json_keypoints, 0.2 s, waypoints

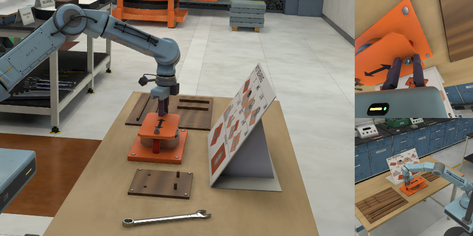R 567 378 82, 1 -1 -100, 26 96 0, 27. Base. Camera 770 -1450 641, -8 95 -30, 99 10 4
{"arm": {"points": [565.6, 379.4, 201.9, 560.6, 355.8, 82.1, 573.0, 401.1, 81.8]}, "base": [0.0, 0.0, 0.000]}

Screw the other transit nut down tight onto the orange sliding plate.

{"arm": {"points": [561.3, 378.5, 202.1, 566.6, 355.2, 82.2, 557.0, 401.1, 82.0]}, "base": [0.0, -0.3, 0.000]}
